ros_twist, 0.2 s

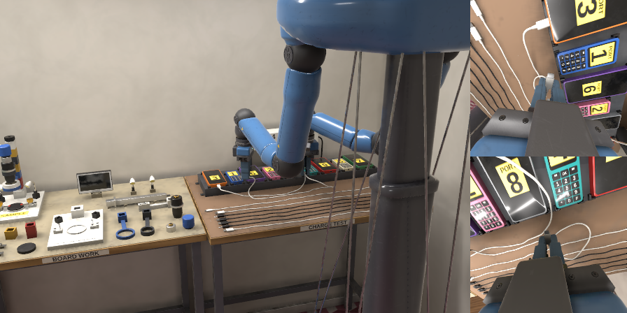R 445 57 897, 0 -1 -100, -12 -99 1, 11. L 468 288 902, 0 0 -100, 90 -44 0, 15. Base. Camera -1218 745 1608, 91 -23 -34, -25 -97 -3

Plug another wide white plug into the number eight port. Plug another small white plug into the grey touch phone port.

right_twist: {linear: {x: 0.058, y: 0.080, z: -0.079}, angular: {x: 0.00, y: -0.02, z: 0.44}}
right_gripper: {position: 0.000}
left_twist: {linear: {x: 0.012, y: -0.038, z: 0.006}, angular: {x: 0.01, y: 0.00, z: -0.11}}
left_gripper: {position: 0.000}
cmd_vel: {linear: {x: 0.000, y: 0.000}, angular: {z: 0.00}}
